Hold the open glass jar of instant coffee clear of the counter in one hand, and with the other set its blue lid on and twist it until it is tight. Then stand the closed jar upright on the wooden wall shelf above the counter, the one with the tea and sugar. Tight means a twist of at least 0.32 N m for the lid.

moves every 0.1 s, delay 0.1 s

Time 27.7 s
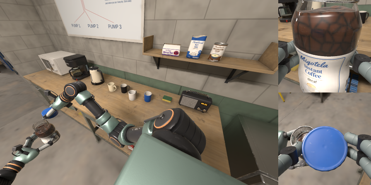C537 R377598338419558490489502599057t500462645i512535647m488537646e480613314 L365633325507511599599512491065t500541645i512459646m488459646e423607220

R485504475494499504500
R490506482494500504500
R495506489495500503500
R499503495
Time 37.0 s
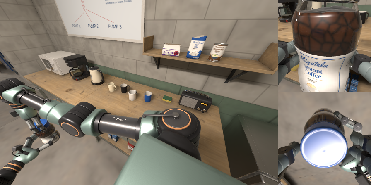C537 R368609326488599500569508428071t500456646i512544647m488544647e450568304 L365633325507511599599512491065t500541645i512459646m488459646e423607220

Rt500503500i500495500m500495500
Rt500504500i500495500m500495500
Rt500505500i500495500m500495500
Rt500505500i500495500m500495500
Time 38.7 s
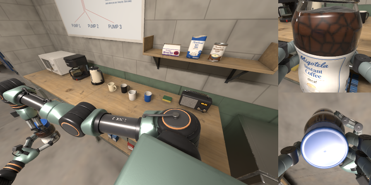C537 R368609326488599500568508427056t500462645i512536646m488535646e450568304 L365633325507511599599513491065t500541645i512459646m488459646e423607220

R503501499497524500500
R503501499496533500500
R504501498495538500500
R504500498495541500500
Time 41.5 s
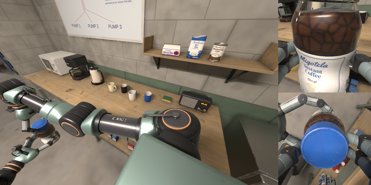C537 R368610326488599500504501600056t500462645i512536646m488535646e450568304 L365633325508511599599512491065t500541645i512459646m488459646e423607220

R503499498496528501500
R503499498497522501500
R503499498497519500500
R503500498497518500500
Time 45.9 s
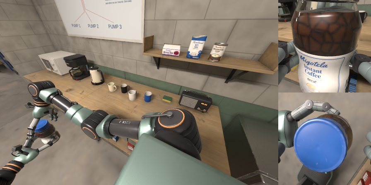C537 R370615327467590472492527596118t500432646i512567647m488567647e458586311 L365633325509511599599512490065t500540645i512459646m488459646e422606220

R529536513488488511500
R528532516484493512500
R520525513482496518500
R510517507484498525500
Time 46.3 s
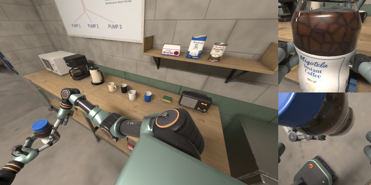C537 R381630332454573448469541586118t500432646i512567647m488567647e474603320 L365633325509511599599512490065t500540645i512459646m488459646e422606220

R504504503490498529500 L504497498500500499500
R502492502496498532500 L505497498501500497500
R503484502500498533500 L505497498501500496500
R506482502503498533500 L505497498500500496500
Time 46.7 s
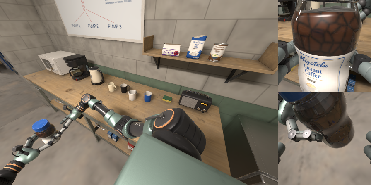C537 R381630334433546441452533581118t500432646i512567647m488567647e485611323 L366633325509510599599509490065t500540645i512459646m488459646e422606220

R512483506505499530500 L505497498500500496500
R517487511507500523500 L506497498501500496500
R517489512506500516500 L505498498501500496500
R514491508504500510500 L505498498500500496500
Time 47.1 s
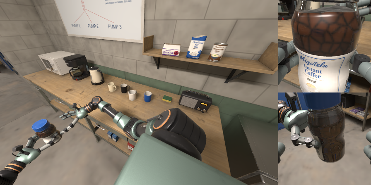C537 R386623338421523443443506582118t500432646i512567647m488567647e496617324 L367633325510510599599503490065t500540645i512459646m488459646e423608220

R508494503502500505500
hold
hold
R501499498 L501497498
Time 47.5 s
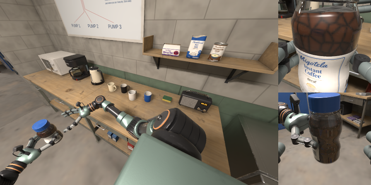C537 R388622340419519444443500582118t500432646i512567647m488567647e500618325 L368633325510510599599500490065t500540645i512459646m488459646e424608220

hold
hold
R501498499 L502496498
R500498499 L502496498
hold
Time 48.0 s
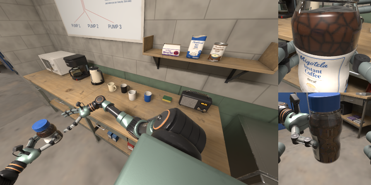C537 R388622340419519444443500582118t500432646i512567647m488567647e500618325 L368633325510510599599501490065t500540645i512459646m488459646e424608220

hold
hold
R491500491499500502500t500506500i500496500m500496500
R480502483498500504500
R472503478497500504500i500496500m500496500
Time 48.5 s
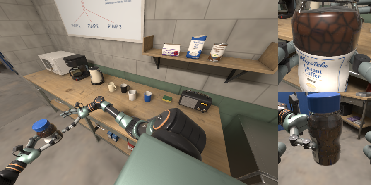C537 R384622337419516444443500582111t500436646i512564647m488564647e496618323 L368633325510510599599501490065t500540645i512459646m488459646e424608219

R470503477497500504500i500496500m500496500
R473502479498500503500t500501500i500496500m500496500
R478501482499501503500t500502500i500496500m500496500
R485500486t500503500i500496500m500496500
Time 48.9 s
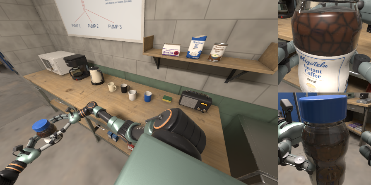C537 R372624329418510443443500582104t500439646i512560647m488560647e487616318 L368633325510510599599501490065t500540645i512459646m488459646e424608220

R491499490499500501500t500503500i500496500m500496500
R496498494t500503500i500496500m500496500
Rt500503500i500496500m500496500
R501499499t500503500i500496500m500496500
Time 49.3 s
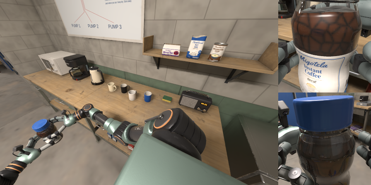C537 R369624327418508443443500582096t500442646i512555647m488555647e484615316 L368633325510510599599501490065t500540645i512459646m488459646e424608220

Rt500503500i500496500m500496500
Rt500503500i500496500m500496500
Rt500503500i500496500m500496500
Rt500503500i500496500m500496500
Rt500504500i500496500m500496500
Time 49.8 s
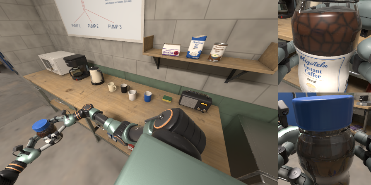C537 R369624327418508443443500582087t500446646i512550647m488550647e484615316 L368633325510510599599501490065t500540645i512459646m488459646e424608220

Rt500504500i500496500m500496500
Rt500504500i500495500m500496500
Rt500503500i500495500m500495500
Rt500503500i500500499m500501500
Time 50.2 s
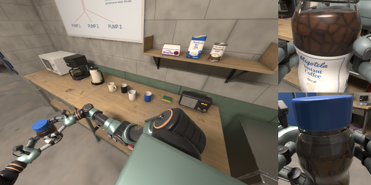C537 R369624327418508443443500582079t500451646i512546647m488547647e484615316 L368633325510510599599501490065t500540645i512459646m488459646e424608220

Rt500503500i500501500m500501500
Rt500504500
Rt500499500
Rt500511500i500489500m500490500
Rt500525496i500479498m500479498
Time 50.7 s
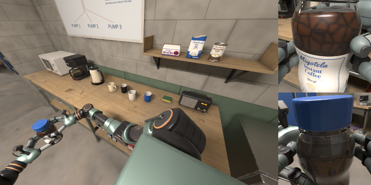C537 R369624327418508443443500582076t500454646i512546647m488547647e484615316 L368633325510510599599501490065t500540645i512459646m488459646e424608220

Rt500535492i500471496m500472496
hold
Rt500536491i500470495m500471495
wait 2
Lt500482497i500515498m500515498
Lt500501500i500501500m500501500
Lt500501500i500499500m500499500
Lt500502500i500497500m500497500
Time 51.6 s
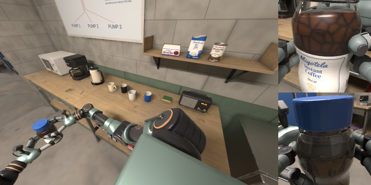C537 R369624327418508443443500582072t500456645i512544647m488545647e484615317 L368633325510510599599501490069t500543645i512457646m488458646e424608220

Lt500502500i500496500m500496500
Lt500507500i500492500m500492500
Lt500517500i500485500m500485500
Li500488500m500488500
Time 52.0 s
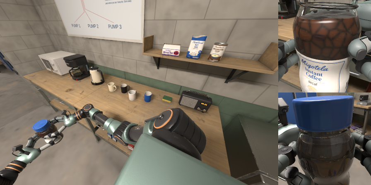C537 R369625327418509443443500582072t500456645i512544647m488545647e484615316 L368633325510509599599501490085t500551645i512449647m488450647e424608220

Lt500509500i500493500
Lt500502500
Lt500499500
hold
L502498498
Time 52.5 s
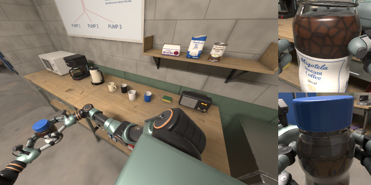C537 R369624327418508443443500582072t500456645i512544647m488545647e484615316 L368633325510510599599501490100t500559645i512442647m488442647e424608220

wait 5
L502497493
L501497485
L499496474
L498495465
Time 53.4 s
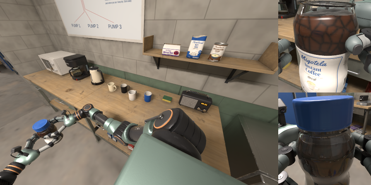C537 R369624327418508443443500582072t500456645i512544647m488545647e484615316 L368632321510510599599501490100t500559645i512442647m488442647e426613216

L498494459
L498494458
R502492503500502500500 L498495460
R504481512501506500500 L498496465
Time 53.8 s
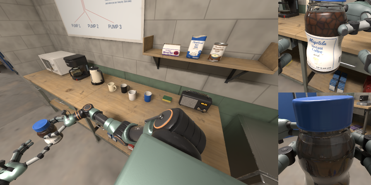C537 R369624327418508443443500582072t500456645i512544647m488545647e484615317 L366631307510510599600501490100t500559645i512442647m488442647e429619208

R508468522501510500500 L499496472
R512456529500513501500 L500496480
R516449533500516501500 L501497487
R519447534500517501500
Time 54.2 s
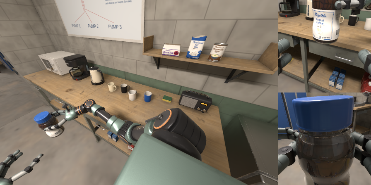C537 R372613336412509454454500589072t500456645i512544647m488545647e490617319 L365630296510510599599501490100t500559645i512442647m488442647e430623199

R521448533499517501500
R523449534499517501500
R525451534500518500500
R526452533500518500500
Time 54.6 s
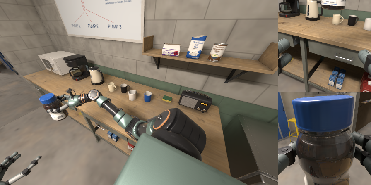C537 R381590353402509480480500598072t500456645i512544647m488545647e502617328 L365630294510510599599501490100t500559645i512442647m488442647e430623198

R527452534500519501500
R528454533500519501500
R530455532500519501500
R532455532500519501500
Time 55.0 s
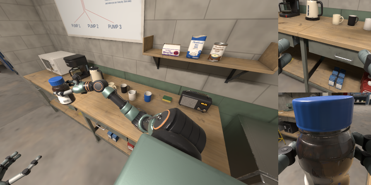C537 R390574366400509503503500600072t500456645i512544647m488545647e508614335 L365630294510510599599501490100t500559645i512442647m488442647e429623198

R533458532500520500500
R536458533500521500500
R538462531500521500500
R541463531500522500500
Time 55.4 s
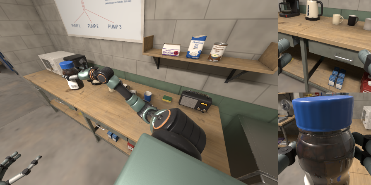C537 R406555383407509535535500594072t500456645i512544647m488545647e518603347 L365630294510510599599501490100t500559645i512442647m488442647e429623198

R544465531500523500500
R545468530500524501500
R547470528500524501500 L501498498
R548472527500524500500
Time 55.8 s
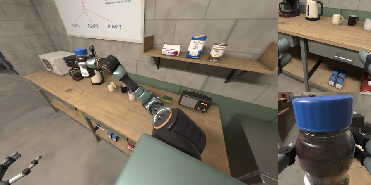C537 R421543395420508560560500580072t500456645i512544647m488545647e523595352 L365630294510510599599501490100t500559645i512442647m488442647e429623198

R550474526500524500500
R551477525500524500500
R552479523500524500500 L501499498
R554479523500524500500
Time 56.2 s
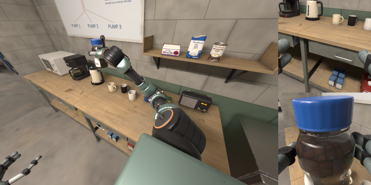C537 R442533407444508583583500556072t500456645i512544647m488545647e528587357 L365630294510510599599501490100t500559645i512442647m488442647e429623198

R554481521500524500500
R555481521500524500500
R556482520500523500500
R555483520500522499500
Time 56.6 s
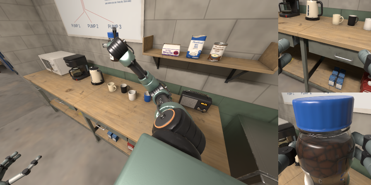C537 R468524419480508598598501520072t500456645i512544647m488545647e534578360 L365630294510510599599501490100t500559645i512442647m488442647e429623198

R557483520500523500500
R556484521500522500500
R556486523500522500500
R556488525500522500500
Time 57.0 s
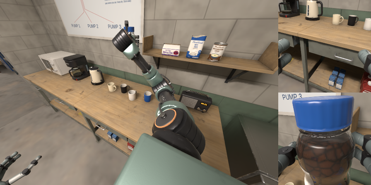C537 R492518428511508599599501488072t500456645i512544647m488545647e537572361 L365630294510510599599501490100t500559645i512442647m488442647e429623198

R553490528500520500500
R551492533500519500500
R547496537500516500500
R545500542500513499500
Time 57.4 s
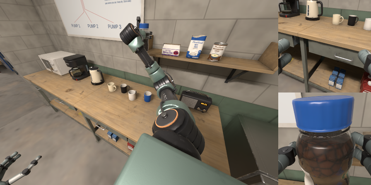C537 R515515442539509592592501461072t500456645i512544647m488545647e536569361 L365630294510510599599501490100t500559645i512442647m488442647e429623198

R541503546501510499500
R536507547501506500500
R531510546501503500500
R525511541
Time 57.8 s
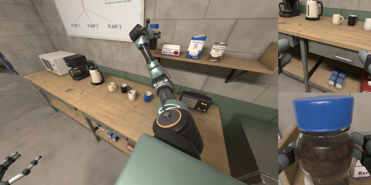C537 R532518462551509586586501449072t500456645i512544647m488545647e533566362 L365630294510510599599501490100t500559645i512442647m488442647e429623198

R518511533
R511510523500498500500
R505506513
hold
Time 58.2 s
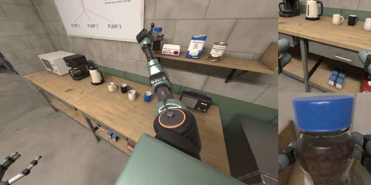C537 R540523475551509586586500449072t500456645i512544647m488545647e530564362 L365630294510510599599501490100t500559645i512442647m488442647e429623197

hold
hold
R500497497500499500500
hold
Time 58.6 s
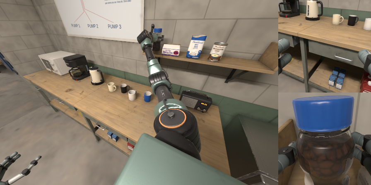C537 R539524476550509586586500450072t500456645i512544647m488545647e530564363 L365630294510510599599501490100t500559645i512442647m488442647e429623197

hold
R501497496
hold
L499500497
hold
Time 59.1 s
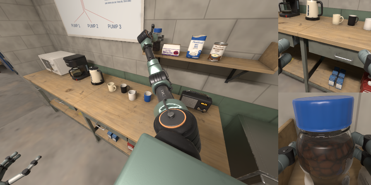C537 R539524476549509586587500450072t500456645i512544647m488545647e530564362 L365630294510510599599501490100t500559645i512442647m488442647e429623197

L499500498
hold
hold
hold
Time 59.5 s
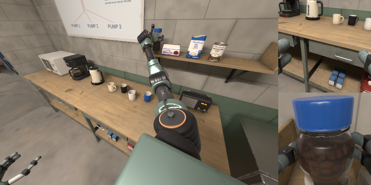C537 R539524476550509586587500450072t500456645i512544647m488545647e530564362 L364630294510510599599501490100t500559645i512442647m488442647e428622198

R501499496
R501501496
R501503497
R501503497
R501503497
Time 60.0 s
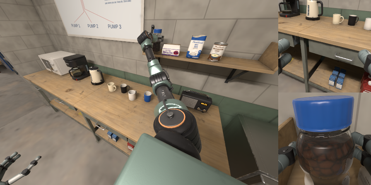C537 R539525476550509586587500450072t500456645i512544647m488545647e531564362 L364630294510510599599501490100t500559645i512442647m488442647e428622198

R501503496
R501503496
R501502496
R501503497
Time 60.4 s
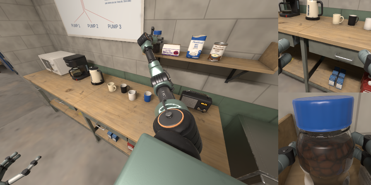C537 R540528476550509586587500450072t500456645i512544647m488545647e533566362 L364630294510510599599501490100t500559645i512442647m488442647e428622198

R501498497
R501497498
hold
hold
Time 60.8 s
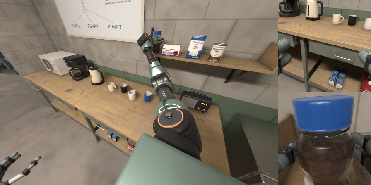C537 R540528476550509586587500450072t500456645i512544647m488545647e533566362 L364630294510510599599501490100t500559645i512442647m488442647e429622198

hold
hold
R501499497t500532493i500473495m500473496
Rt500515498i500488499m500488499
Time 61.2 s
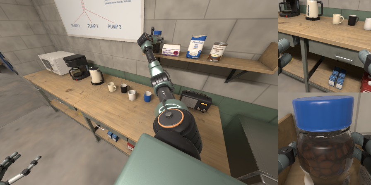C537 R540528476550509586587500450072t500456645i512544647m488545647e533566362 L364630294510510599599501490100t500559645i512442647m488442647e429622198

Rt500499500i500501500m500501500
Rt500499500i500502500m500502500
Rt500498500i500503500m500503500
Rt500498500i500504500m500504500
Rt500491500i500508500m500508500
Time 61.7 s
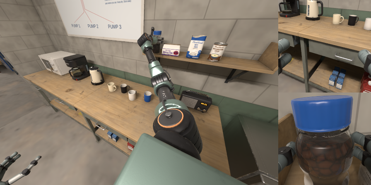C537 R540528476550509586587500450079t500452645i512547647m488548647e533566362 L364630294510510599599501490100t500559645i512442647m488442647e429622198

Rt500490500m500506500
Rt500494500
Rt500499500
hold
hold
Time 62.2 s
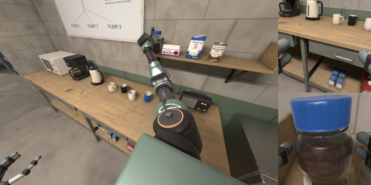C537 R540528476550509586587500450092t500445645i512554647m488554647e533566362 L364630294510510599599501490100t500559645i512442647m488442647e428622198

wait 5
R498498493
R495498487
R490497477
R485496468
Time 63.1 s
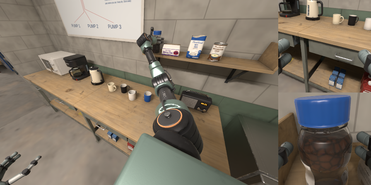C537 R538528473550509586587500450092t500445645i512554647m488554647e535567362 L364630294510510599599501490100t500559645i512442647m488442647e429622198

R479495459
R476494453
R479493458
R485493469
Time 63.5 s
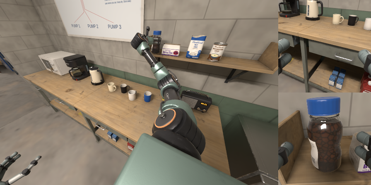C537 R528526457549508587587500450092t500445645i512554647m488554647e543568361 L364630294510510599599501490100t500559645i512442647m488442647e428622198

R492496482
R498498492
hold
hold
